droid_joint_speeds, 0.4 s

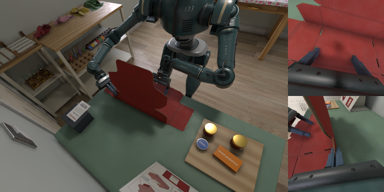R joints 50 41 -49 71 114 -66 -85, 562 -167 52, 14 84 -53, 98 -6 17, 3. L joints 60 23 -94 118 10 -93 95, 445 28 19, 75 -1 -66, -1 -100 1, 103. Torso joints 390. Base. Camera 856 338 704, -43 -42 -80, -55 82 -14

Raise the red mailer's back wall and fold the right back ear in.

[0.29, 0.16, -0.42, 0.39, -0.45, 0.26, 1.65, 0.83, 0.00, 0.00, 0.00, 0.00, 0.01, 0.00, 0.00, 0.06, -0.002, 0.000, 0.000, 0.000]
